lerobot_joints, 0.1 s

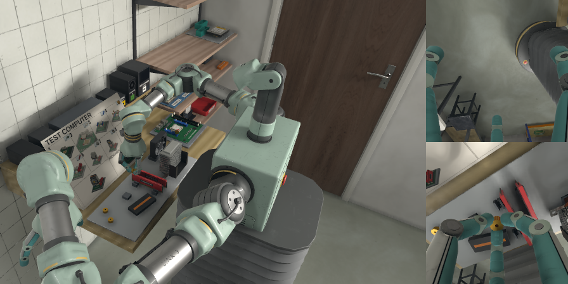R joints 92 23 -104 102 -119 91 24, 474 -68 97, 1 0 -100, -87 -48 -1, 13, tips 0 -14 147, 12 7 147, -14 8 147. L joints 135 81 -110 120 -124 138 -85, 329 428 307, -1 0 -100, 30 -95 0, 142, tips 0 82 147, 71 -41 147, -71 -41 147. Torso joints 376. Base. Camera -89 765 1011, 24 -76 -60, -92 -38 12
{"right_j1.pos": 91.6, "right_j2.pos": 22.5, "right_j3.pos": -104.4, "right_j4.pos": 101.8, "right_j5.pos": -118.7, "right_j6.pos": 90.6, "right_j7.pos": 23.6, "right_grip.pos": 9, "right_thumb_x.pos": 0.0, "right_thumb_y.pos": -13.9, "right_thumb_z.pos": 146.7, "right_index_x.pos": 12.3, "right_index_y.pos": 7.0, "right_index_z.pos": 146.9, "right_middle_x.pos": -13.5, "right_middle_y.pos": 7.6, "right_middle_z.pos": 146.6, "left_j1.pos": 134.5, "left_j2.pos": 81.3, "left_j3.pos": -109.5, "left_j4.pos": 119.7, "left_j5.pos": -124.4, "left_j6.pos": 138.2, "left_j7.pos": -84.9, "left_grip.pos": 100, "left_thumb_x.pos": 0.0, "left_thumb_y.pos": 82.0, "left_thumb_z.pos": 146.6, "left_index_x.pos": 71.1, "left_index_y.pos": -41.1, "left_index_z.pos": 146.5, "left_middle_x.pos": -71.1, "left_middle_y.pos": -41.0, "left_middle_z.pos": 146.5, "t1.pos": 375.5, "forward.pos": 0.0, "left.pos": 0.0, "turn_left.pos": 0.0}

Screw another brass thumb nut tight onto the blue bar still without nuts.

{"right_j1.pos": 97.3, "right_j2.pos": 32.2, "right_j3.pos": -107.4, "right_j4.pos": 106.8, "right_j5.pos": -114.6, "right_j6.pos": 89.4, "right_j7.pos": 0.2, "right_grip.pos": 0, "right_thumb_x.pos": 0.0, "right_thumb_y.pos": -4.7, "right_thumb_z.pos": 142.4, "right_index_x.pos": 1.0, "right_index_y.pos": 0.8, "right_index_z.pos": 140.7, "right_middle_x.pos": -2.1, "right_middle_y.pos": 1.0, "right_middle_z.pos": 140.3, "left_j1.pos": 134.5, "left_j2.pos": 81.3, "left_j3.pos": -109.5, "left_j4.pos": 119.7, "left_j5.pos": -124.4, "left_j6.pos": 138.2, "left_j7.pos": -84.9, "left_grip.pos": 100, "left_thumb_x.pos": 0.0, "left_thumb_y.pos": 82.0, "left_thumb_z.pos": 146.6, "left_index_x.pos": 71.1, "left_index_y.pos": -41.1, "left_index_z.pos": 146.5, "left_middle_x.pos": -71.1, "left_middle_y.pos": -41.0, "left_middle_z.pos": 146.5, "t1.pos": 375.5, "forward.pos": 0.1, "left.pos": 0.2, "turn_left.pos": 0.0}
